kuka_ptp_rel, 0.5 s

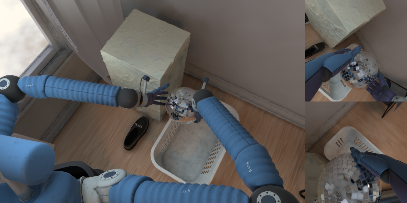R joints 63 135 -58 132 110 -46 141, 432 -644 627, 58 40 -71, -49 -53 -69, 33, tips 78 100 98, 34 143 127, 6 154 134, -22 145 128. L joints 124 -15 -89 99 68 -48 172, 426 -576 708, -39 -89 -23, -56 4 82, 48, tips 78 -101 98, 36 -158 114, 6 -171 120, -24 -159 116. Torso joints 13. Camera 19 -392 1713, 40 -8 -91, -26 -97 -2

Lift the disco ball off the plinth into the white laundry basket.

R: PTP_REL {A1 -2.32, A2 -5.11, A3 -13.18, A4 0.16, A5 -6.83, A6 9.64, A7 0.11}
R: GRIP(35.2)
R: SET_thumb({thumb_x -0.7, thumb_y 1.1, thumb_z 0.0})
R: SET_index({index_x -0.2, index_y 1.1, index_z -0.6})
L: PTP_REL {A1 -17.56, A2 -2.69, A3 -0.08, A4 0.05, A5 -10.05, A6 -10.33, A7 -3.80}
L: GRIP(33.2)
L: SET_middle({middle_x -0.6, middle_y 0.9, middle_z 0.4})
L: SET_ring({ring_x 0.1, ring_y 0.1, ring_z -1.3})
SET_torso({t1 1.8})
